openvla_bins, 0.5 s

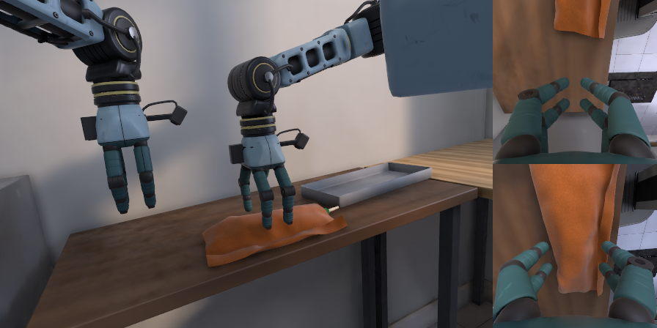R 35 81 493, 11 98 18, 32 14 -94, 75, tips 18 -45 131, 19 46 131, -19 46 131, -19 -45 131. L -162 50 411, 11 98 18, 37 13 -92, 15, tips 18 15 132, 19 -16 131, -19 -16 131, -19 16 131. Base. Camera 216, -11 -98 -18

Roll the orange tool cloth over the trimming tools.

180 104 138 135 174 137 169 128 128 128 128 128 128 128 128 128 128 128 128 128 128 128 128 128 128 35 128 128 128 128 128 128 128 128 128 128 128 128 128 128 128
